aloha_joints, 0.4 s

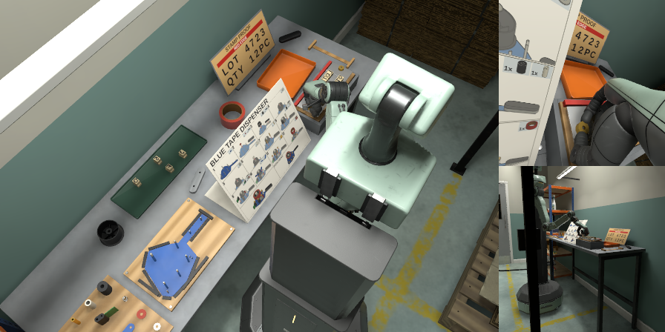R joints -33 13 106 10 -84 -14, 515 352 939, -1 1 -100, 65 76 0, 6, tips 21 37 128, 24 74 130, 8 52 84, -13 48 74. Torso joints 707. Base. Camera -448 -60 2296, 40 30 -87, 56 -83 -2
[-0.582, 0.226, 1.856, 0.176, -1.459, -0.243, 0.05, 0.021, 0.037, 0.128, 0.024, 0.074, 0.130, 0.008, 0.052, 0.084, -0.013, 0.048, 0.074, 0.707, 0.000, 0.000, 0.000]

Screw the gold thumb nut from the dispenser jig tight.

[-0.498, 0.314, 1.729, 0.457, -1.574, -0.718, 0.08, 0.022, 0.035, 0.128, 0.023, 0.076, 0.130, 0.008, 0.052, 0.084, -0.013, 0.048, 0.074, 0.707, 0.000, 0.000, 0.000]
